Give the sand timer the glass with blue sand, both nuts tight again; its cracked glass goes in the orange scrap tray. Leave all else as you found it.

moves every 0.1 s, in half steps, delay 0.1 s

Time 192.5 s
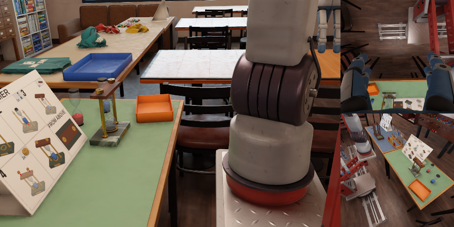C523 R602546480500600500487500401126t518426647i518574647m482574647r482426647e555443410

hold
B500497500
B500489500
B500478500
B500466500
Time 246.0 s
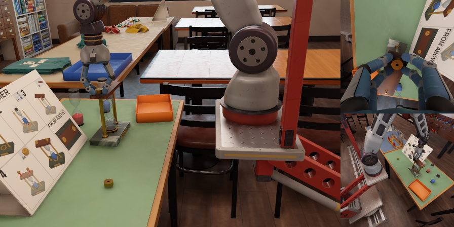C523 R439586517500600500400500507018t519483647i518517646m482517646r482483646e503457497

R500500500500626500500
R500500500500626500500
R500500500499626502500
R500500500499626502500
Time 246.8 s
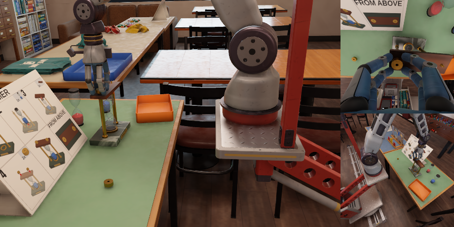C523 R439586517500600500529500596017t519484647i518517646m482517646r482483646e503457497

R500500500500626500500t500505500i500496500m500496500r500505500
R500500500500626500500t500505500i500496500m500496500r500505500
R500500500500626500500t500505500i500496500m500496500r500505500
R500500500500618500500t500505500i500496500m500496500r500505500
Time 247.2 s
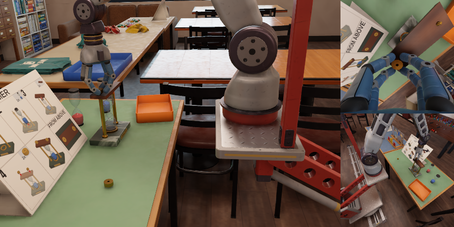C523 R439586517500600500593500537006t519491647i518512646m482512646r482489647e503457497

R500500500500576500500t500504500i500496500m500495500r500505500
R500500500500530500500t499500500i500496500m500495500r500499500
Rt500499500i500495500m500501500
Rt500502499i500499499m500498499r500502499
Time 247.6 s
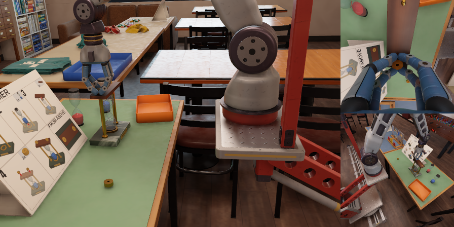C523 R439586517500600500600500492000t519493647i518508647m482508647r482493647e503457497

R500500500500492500500t500507498i500494497m500493497r500508497
R500500500500450500500t500508497i500493496m500490496r500511496
R500500500500404500500
R500500500500380500500
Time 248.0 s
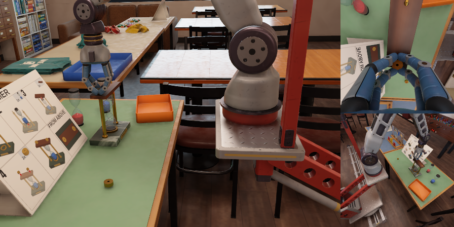C523 R439586517500600500599500515000t519495647i518508646m482507646r482494646e503457497

R500500500500374500500
R500500500500374500500i500492497
R500500500500374500500
R500500500500374500500
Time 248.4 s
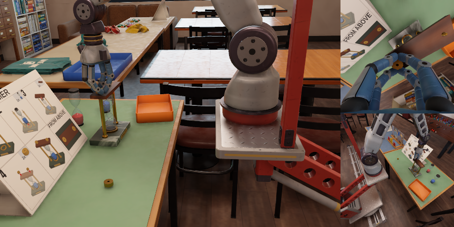C523 R439586517500600500551500586000t519496646i518508646m482507646r482494646e503457497

R500500500500374500500
R500500500500374500500
R500500500500374500500
R500500500500374500500
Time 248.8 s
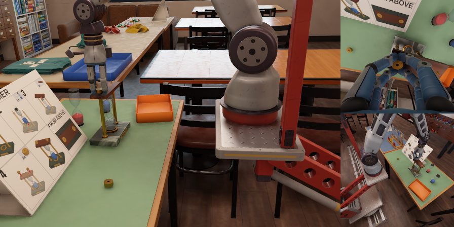C523 R439586517500600500464500593000t519496646i518508646m482507646r482494646e503457497

R500500500500374500500
R500500500500374500500
R500500500500374500500
R500500500500374500500
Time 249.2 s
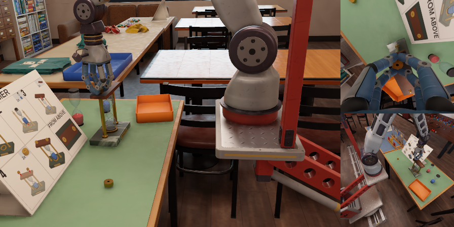C523 R439586517500600500405500530000t519496646i518508646m482507646r482494646e503457497

R500500500500374500500
R500500500500374500500
R500500500500374500500
R500500500500372500500
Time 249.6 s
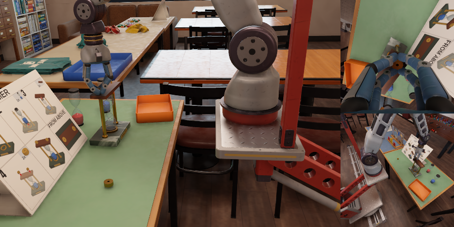C523 R439586517500600500417500445000t519496646i518508646m482507646r482494646e504457497

R500500500500372500500
R500500500500374500500
R500500500501374498500
R500502500500374500500
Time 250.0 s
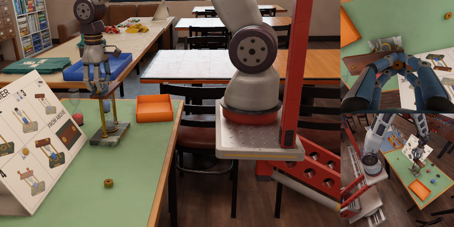C523 R439586517500600500492500400000t519496646i518508646m482507646r482494646e503457497

R501502498500374500500r500508497
R500500500500374500500t499501499i500496498m500497498r500504498
R500500500500382500500t499493500i500504500m500504500r500495500
R500502500500424500500t499488500i500509500m500509500r500490500
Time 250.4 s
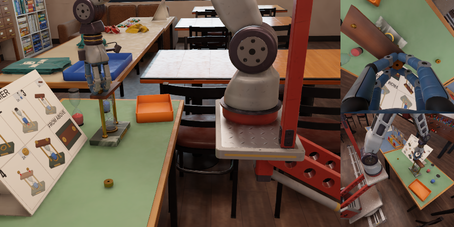C523 R439586517500600500573500431000t519495646i518508646m482507646r482494646e503457497

R500500500502470501500t499488501m500510501r500489501
R500500500i500507501r500490501
R500500500500500500500t500498500r500496500
R500500500i500501500m500501500r500499500
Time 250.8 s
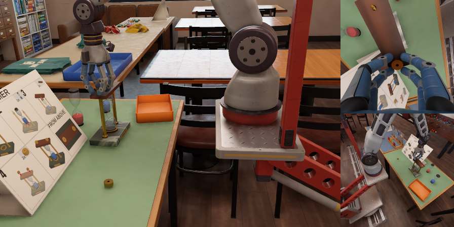C523 R439586517500600500586500450018t518483647i518516646m482517647r482483647e503457497

hold
hold
hold
R500500500500550500500
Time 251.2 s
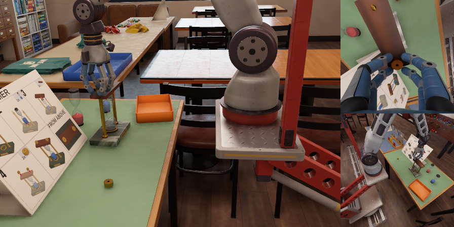C523 R439586517500600500586500450018t518483647i518517646m482517647r482483647e503457497

R500500500500600500500
R500500500500624500500
R500500500500624500500
R500500500500626500500
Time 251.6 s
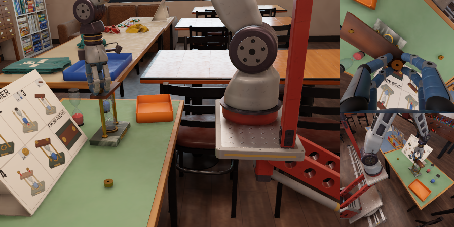C523 R439586517500600500526500403018t518483647i518517646m482517647r482483647e503457497

R500500500500626500500
R500500500500626500500
R500500500500626500500
R500500500500626500500
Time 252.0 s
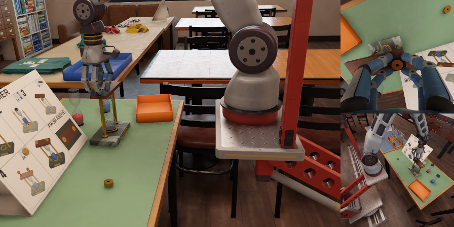C523 R439586517500600500441500419018t518483647i518517646m482517647r482483647e503457497

R500500500500626500500
R500500500500626500500
R500500500500626500500
R500500500500626500500
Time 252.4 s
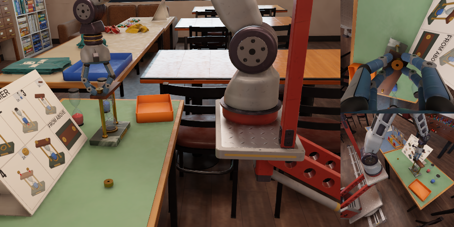C523 R439586517500600500400500496018t518483647i518517646m482517647r482483647e503457497

R500500500500626500500
R500500500500626500500
R500500500500626500500
R500500500500626500500
